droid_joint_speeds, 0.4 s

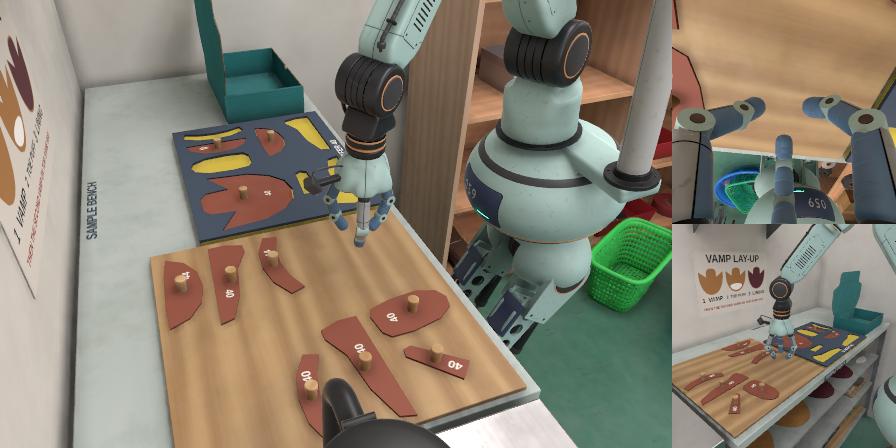R joints -25 23 114 -11 37 138, 400 172 85, 3 -6 -100, -26 -96 5, 40, tips 0 -28 146, 24 14 146, -24 14 146. Torso joints 288. Base. Camera 640 859 621, -23 -78 -59, -96 28 -1

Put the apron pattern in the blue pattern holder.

[-0.48, 0.13, -0.15, 0.08, 0.05, 0.15, 0.72, 0.000, 0.000, 0.000, 0.000, 0.000, 0.000, 0.000, 0.000, 0.000, 0.000, 0.000, 0.000, 0.000]
